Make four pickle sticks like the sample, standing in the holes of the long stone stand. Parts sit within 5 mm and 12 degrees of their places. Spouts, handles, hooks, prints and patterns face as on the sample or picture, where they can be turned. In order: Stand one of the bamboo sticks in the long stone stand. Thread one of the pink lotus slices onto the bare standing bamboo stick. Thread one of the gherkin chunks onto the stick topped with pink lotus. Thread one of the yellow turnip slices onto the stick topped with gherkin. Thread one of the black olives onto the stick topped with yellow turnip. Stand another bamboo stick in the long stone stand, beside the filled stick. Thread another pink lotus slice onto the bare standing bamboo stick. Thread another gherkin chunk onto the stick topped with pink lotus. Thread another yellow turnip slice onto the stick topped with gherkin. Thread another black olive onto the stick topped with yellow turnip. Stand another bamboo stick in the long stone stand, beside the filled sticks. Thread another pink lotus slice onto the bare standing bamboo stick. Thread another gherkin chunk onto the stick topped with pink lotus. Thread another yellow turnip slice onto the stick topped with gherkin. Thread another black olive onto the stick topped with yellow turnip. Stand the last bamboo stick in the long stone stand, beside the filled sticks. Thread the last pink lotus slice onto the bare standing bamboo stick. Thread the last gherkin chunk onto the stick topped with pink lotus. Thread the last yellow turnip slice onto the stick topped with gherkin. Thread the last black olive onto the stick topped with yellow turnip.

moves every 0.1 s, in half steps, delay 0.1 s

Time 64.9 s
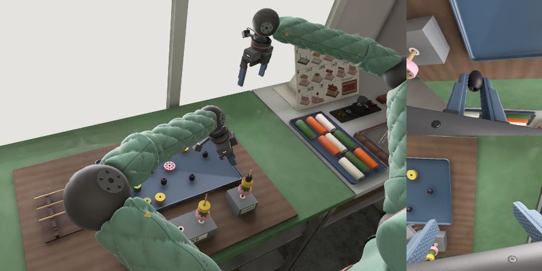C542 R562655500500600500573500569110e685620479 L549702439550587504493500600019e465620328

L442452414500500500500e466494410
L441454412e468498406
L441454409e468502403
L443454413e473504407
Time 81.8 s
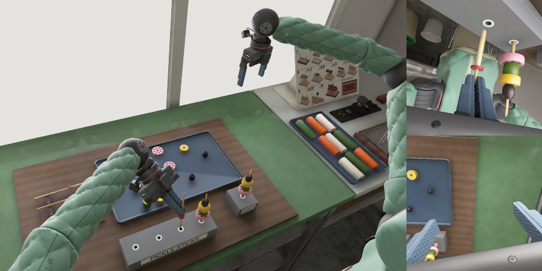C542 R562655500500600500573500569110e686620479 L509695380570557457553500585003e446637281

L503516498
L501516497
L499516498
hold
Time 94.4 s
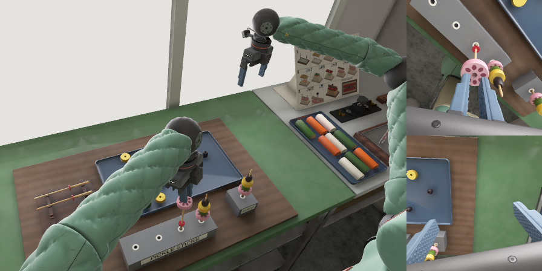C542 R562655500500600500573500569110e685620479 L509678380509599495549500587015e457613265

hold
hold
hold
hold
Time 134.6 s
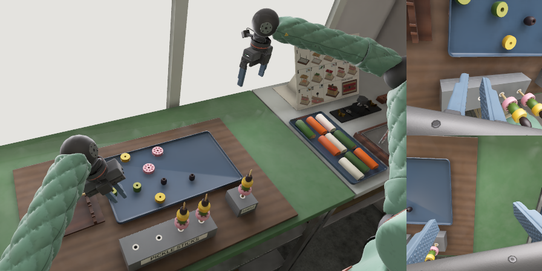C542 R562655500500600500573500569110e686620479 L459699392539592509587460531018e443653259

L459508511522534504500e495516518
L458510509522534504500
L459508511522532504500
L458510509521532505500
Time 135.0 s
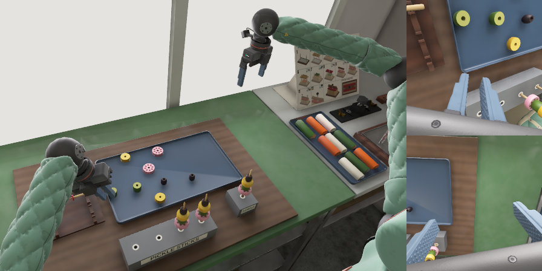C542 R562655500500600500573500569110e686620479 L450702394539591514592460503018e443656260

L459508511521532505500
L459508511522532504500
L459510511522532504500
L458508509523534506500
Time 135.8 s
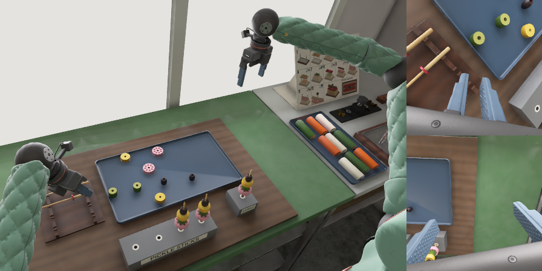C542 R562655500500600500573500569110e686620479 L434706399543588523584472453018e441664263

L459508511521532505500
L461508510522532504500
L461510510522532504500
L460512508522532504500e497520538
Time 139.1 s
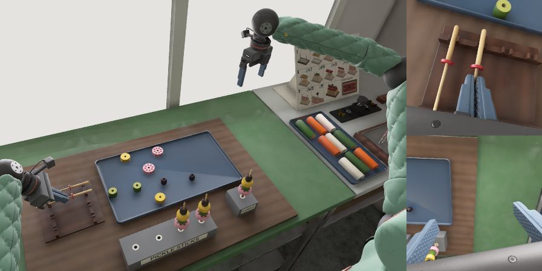C542 R562655500500600500573500569110e686620479 L415722403550582528549500413003e440677272

L528436484481484501500
L537452480474478501500
L540470478471476500500
L539480476471476500500
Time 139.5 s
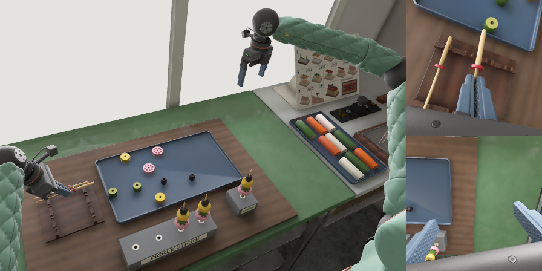C542 R562655500500600500573500569110e686620479 L421709400546586522560488421003e441668268

L541486475470474501500
L543488474468474500500e501478509
L543486474470476499500e502472511
L541486475471476500500e502476513
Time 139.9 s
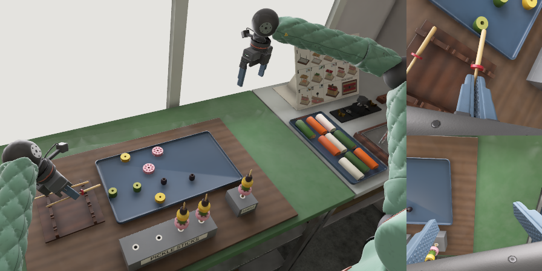C542 R562655500500600500573500569110e686620479 L428707395543589513572474436003e441664267

L544486475470474501500
L544486475470474501500
L542486476471474500500
L543488474470474499500
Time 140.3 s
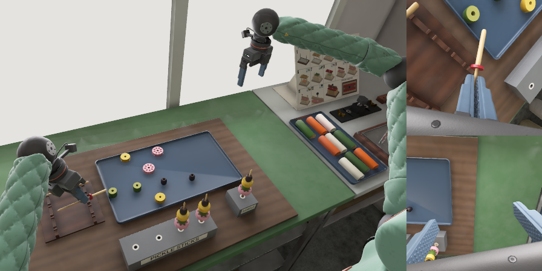C542 R562655500500600500573500569110e686620479 L437705390541591500583462459003e442658265

L543486474470476499500
L543486474468476500500e502478518
L544486475470476501500
L544484475470474501500
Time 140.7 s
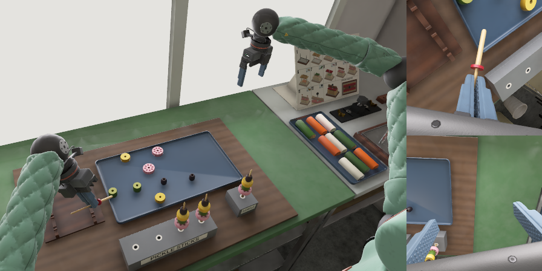C542 R562655500500600500573500569110e686620479 L444703385542590489588456481003e442656265

L545486474471474500500
L544484475471474500500
L544484475470474499500
L544484475468474500500e502482518
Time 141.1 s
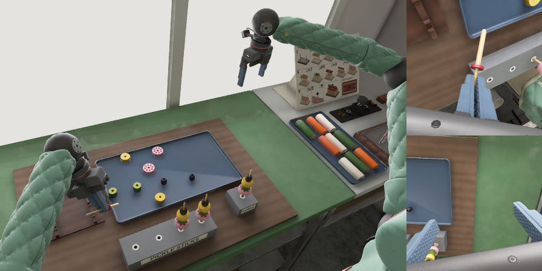C542 R562655500500600500573500569110e686620479 L454700380545586477589456510003e443651266

L544486475470474501500e503482515
L545484474471474500500e503482515
L545484474470474499500
L545482474470476499500
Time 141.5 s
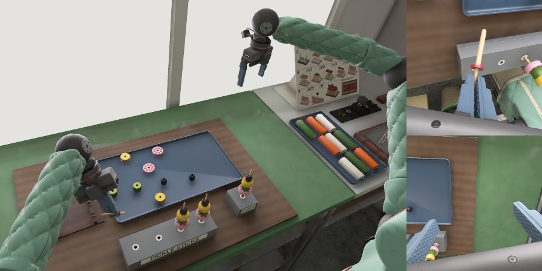C542 R562655500500600500573500569110e686620479 L462698375549581469586460532003e444648265

L545484477471476500500
L545484477471474500500
L545484477470474501500
L543484478470474501500
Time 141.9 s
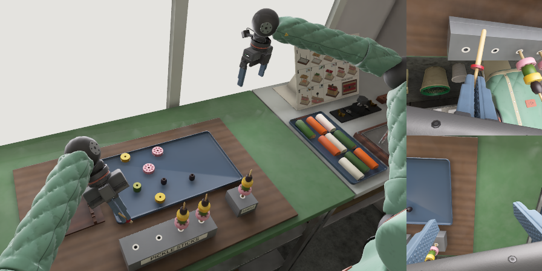C542 R562655500500600500573500569110e686620479 L471695371555574462578470555003e444645264

L545484477468474500500e503486508
L545484477471474500500e504484502
L545484477471474500500e504486502
L543486478471476500500
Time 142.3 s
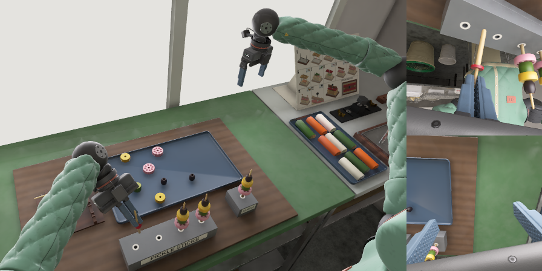C542 R562655500500600500573500569110e686620479 L481692366563565457565487575003e446641262

L538494481476478500500
L529502485483484500500
L518506490490490500500
L507508496
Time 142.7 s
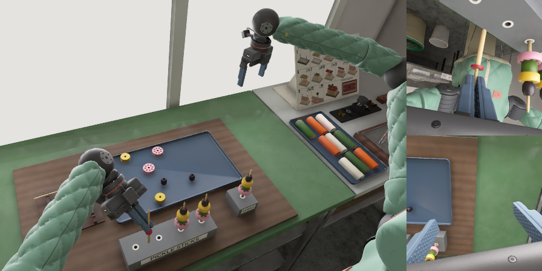C542 R562655500500600500573500569110e686620479 L487692363569559457554498584003e446641260

hold
L502500499500500500500
hold
hold
L510498510
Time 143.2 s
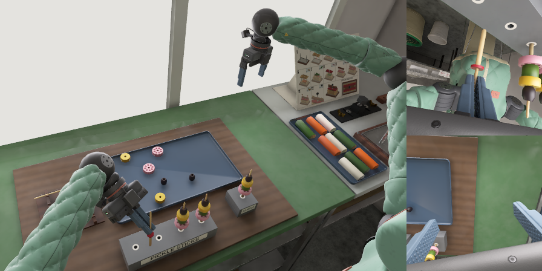C542 R562655500500600500573500569110e686620479 L488693362570558457553500585003e446641260

L516498523
L521500534e497492553
L522502536e498492554
L519504528
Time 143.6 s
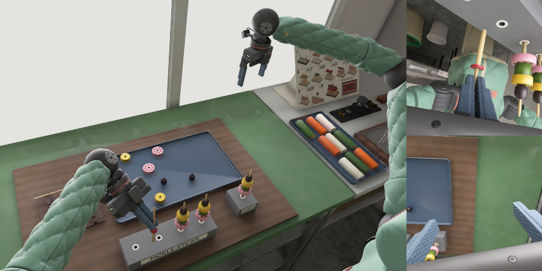C542 R562655500500600500573500569110e685620479 L490693366569558457553500585003e446640265

L514506517
L507510507
L504512502
L502514499
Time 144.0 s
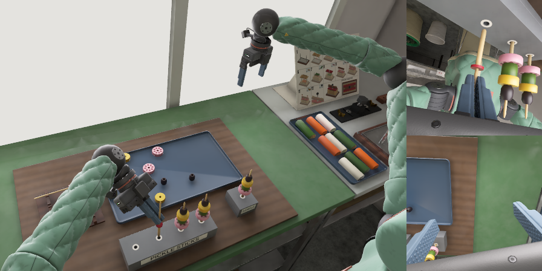C542 R562655500500600500573500569110e686620479 L493695371569558457553500585003e446640270

L502514499
L502514499
L502512499
L501506497
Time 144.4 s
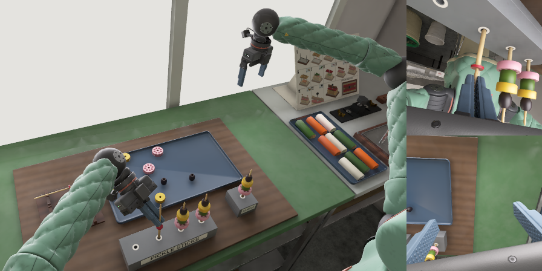C542 R562655500500600500573500569110e686620479 L493699371569558457553500585003e445642271

hold
hold
hold
L502506499
L502516499
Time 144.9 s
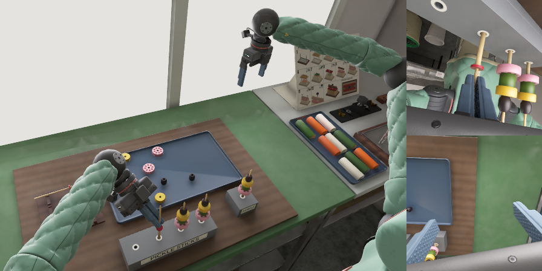C542 R562655500500600500573500569110e686620479 L493699371569558457553500585003e445642271

L501522497e498508518
L501520497
L502518499
L502516499500500500517
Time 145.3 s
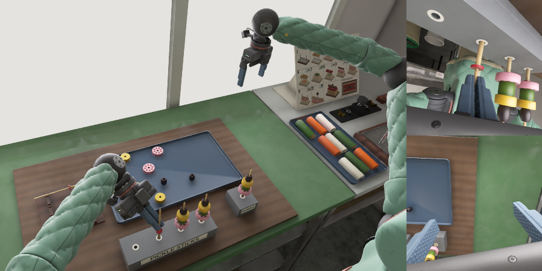C542 R562655500500600500573500569110e686620479 L493704371570557457553500585003e445643271

L501510497
hold
hold
L502498499500500500505
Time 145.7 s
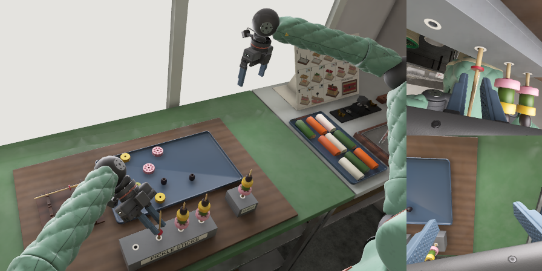C542 R562655500500600500573500569110e686620479 L493706371570557457553500585020e444644272

hold
hold
hold
L489490505
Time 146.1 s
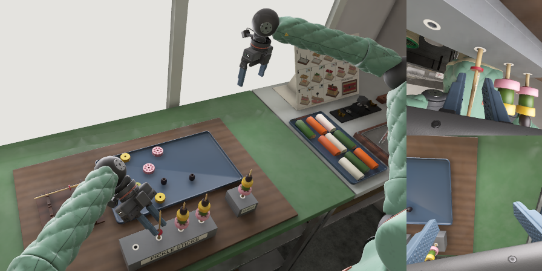C542 R562655500500600500573500569110e686620479 L493706371570557457553500585025e444644272

L474484515
L455476530501500502500
L448474545502500503531e503490554
L460482573504498507500e505486579
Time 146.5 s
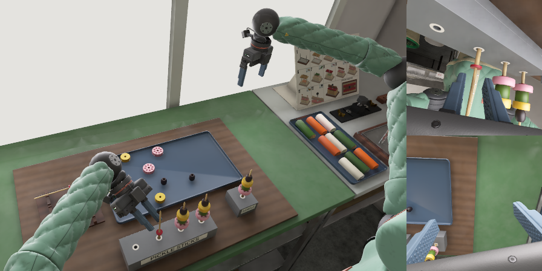C542 R562655500500600500573500569110e686620479 L488704375570557457553500585025e444644274

L480496596505496511500e507490596
L495510610506496513500e510498611
L500514611507496514500e514500614
L501514613507494514500e519500613
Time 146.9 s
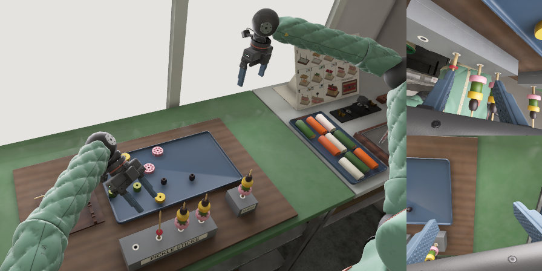C542 R562655500500600500573500569110e686620479 L482703393567563460551500586056e446641290

L503514611508494516500e523502612
L503514611508494516500e526508613
L502514610509494513500e529510611
L500514611509494513500e534510610
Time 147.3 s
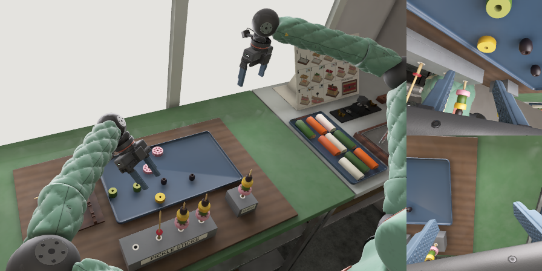C542 R562655500500600500573500569110e686620479 L483706419560572466547501588056e452639315

L501514613508496516500
L502514610508496516500
L502514610510494515500e545524612
L500514611510494515500e552522612
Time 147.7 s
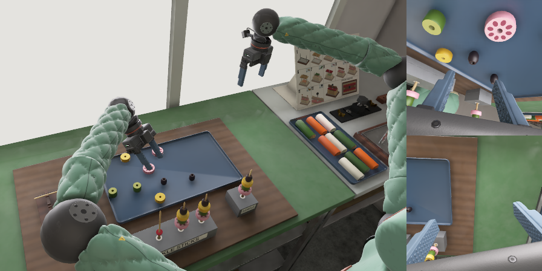C542 R562655500500600500573500569110e686620479 L483710442554579472544501590056e460641334

L501514608507494514500e557526613
L502520593508496512500
L501526572507496510500e538552581
L499528542e520564554
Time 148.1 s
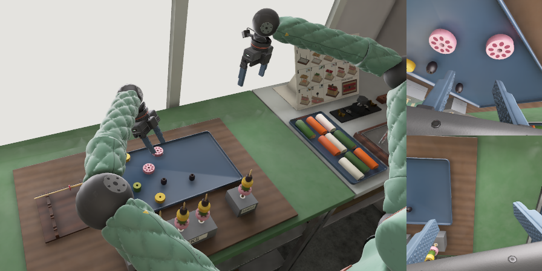C542 R562655500500600500573500569110e686620479 L483713462548584477542501591056e467643348

L499528520502498503500
L498520504
L502510499
L502502496501500502500
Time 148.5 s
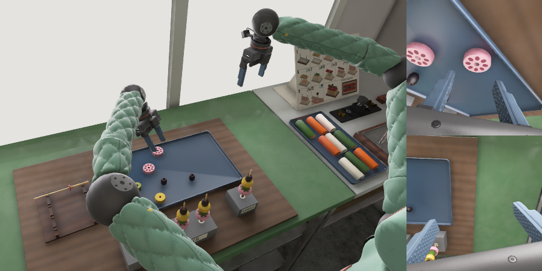C542 R562655500500600500573500569110e686620479 L483719468546586479540500591056e468650353

hold
hold
hold
hold
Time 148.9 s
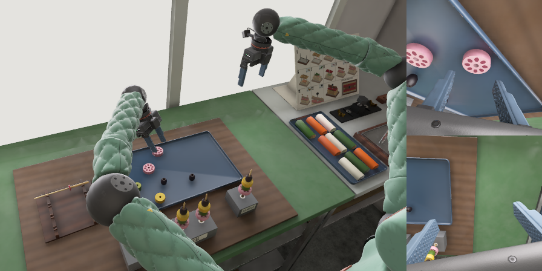C542 R562655500500600500573500569110e686620479 L483719468546587480541500591056e468650353

hold
L499496496
L498496494
hold
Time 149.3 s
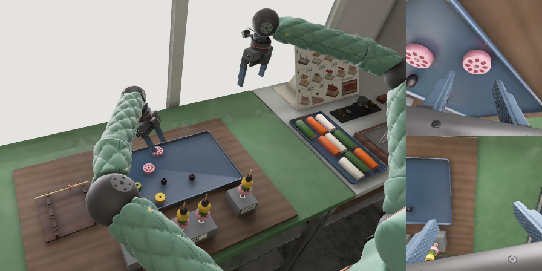C542 R562655500500600500573500569110e686620479 L483719468546587480540500591056e468650353

hold
hold
L501508497
L501518497500500500494
L499524496
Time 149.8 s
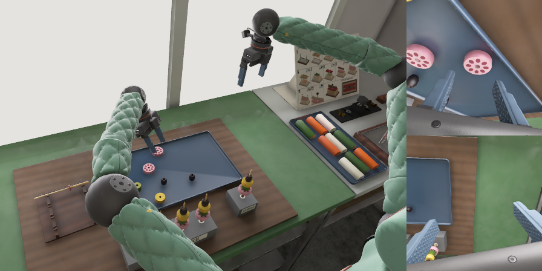C542 R562655500500600500573500569110e686620479 L483720468546587480540500591056e468650353

L499524496
L501522497500500500494
L501518497
L501506497502500499494
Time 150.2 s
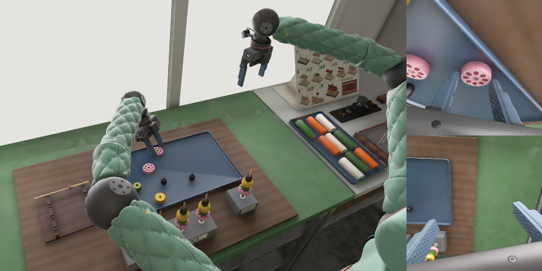C542 R562655500500600500573500569110e686620479 L482726468546587479540500591044e468654353

hold
L501500497500500500494
L501500497
L501500497500500500495
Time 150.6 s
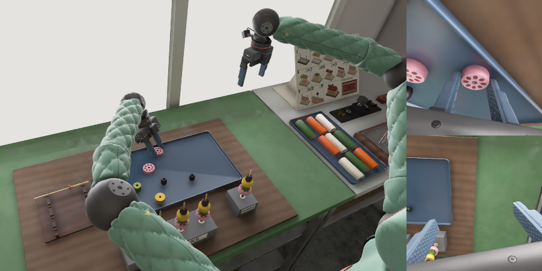C542 R562655500500600500573500569110e686620479 L482727468546586479540500591037e468655354

hold
hold
hold
L501482497e514500517
L499462496
